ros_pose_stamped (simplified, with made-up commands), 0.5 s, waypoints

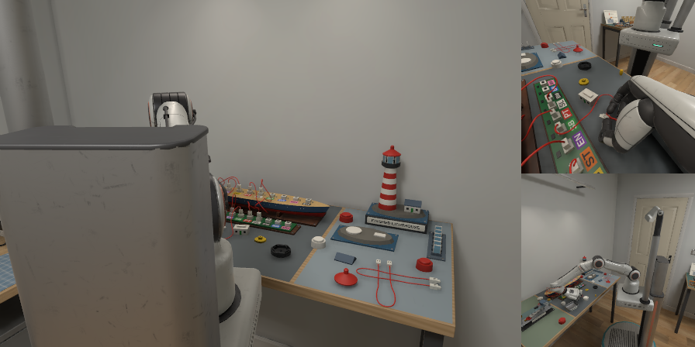R 607 81 -2, 13 -50 -86, -97 -26 0, 3, tips 25 49 154, 26 85 156, 9 61 105, -14 57 94, -30 56 84. Base. Camera -491 -192 534, 95 11 -29, 11 -99 -2
pose: {position: {x: 0.6075, y: 0.0811, z: -0.0017}, orientation: {x: 0.766, y: -0.586, z: 0.212, w: 0.162}}
gripper: {position: 0.0031}
thumb: {thumb_x: 0.0245, thumb_y: 0.0487, thumb_z: 0.1541}
index: {index_x: 0.0255, index_y: 0.0850, index_z: 0.1564}
middle: {middle_x: 0.0085, middle_y: 0.0612, middle_z: 0.1049}
ring: {ring_x: -0.0143, ring_y: 0.0572, ring_z: 0.0938}
little: {little_x: -0.0302, little_y: 0.0556, little_z: 0.0844}
base: {forward: 0.0000, left: 0.0000, turn_left: 0.000}

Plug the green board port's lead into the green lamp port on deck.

pose: {position: {x: 0.6108, y: 0.0770, z: -0.0007}, orientation: {x: 0.765, y: -0.586, z: 0.211, w: 0.163}}
gripper: {position: 0.0039}
thumb: {thumb_x: 0.0245, thumb_y: 0.0481, thumb_z: 0.1546}
index: {index_x: 0.0245, index_y: 0.0841, index_z: 0.1565}
middle: {middle_x: 0.0083, middle_y: 0.0615, middle_z: 0.1049}
ring: {ring_x: -0.0145, ring_y: 0.0571, ring_z: 0.0929}
little: {little_x: -0.0300, little_y: 0.0561, little_z: 0.0841}
